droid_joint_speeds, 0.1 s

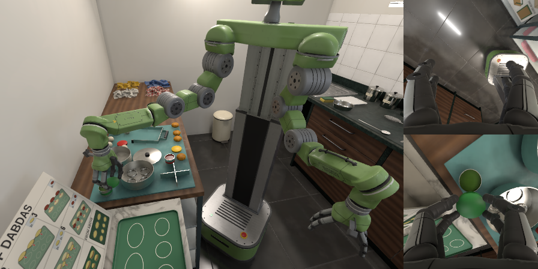R joints 15 36 41 19 141 117 -73, 642 -348 98, 1 0 -100, -94 -33 -1, 43, tips 19 -29 147, 18 30 147, -18 31 147, -18 -31 147. L joints 44 -30 79 61 55 -141 100, 343 454 83, 0 0 -100, 0 -100 0, 126, tips 18 74 147, 18 -74 147, -18 -74 147, -18 74 147. Torso joints 690. Base. Camera 912 276 708, -70 -46 -54, -57 82 3

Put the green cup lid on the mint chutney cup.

[0.01, 0.02, -0.03, 0.00, 0.01, -0.02, -0.01, 0.77, -0.005, 0.014, 0.003, 0.000, -0.017, -0.008, 0.000, -0.027, -0.015, 0.000, 0.020, -0.007, 0.00, 0.00, 0.00, 0.00, 0.00, 0.00, 0.00, 0.00, 0.000, 0.000, 0.000, 0.000, 0.000, 0.000, 0.000, 0.000, 0.000, 0.000, 0.000, 0.000, 0.000, 0.000, 0.000, 0.00]
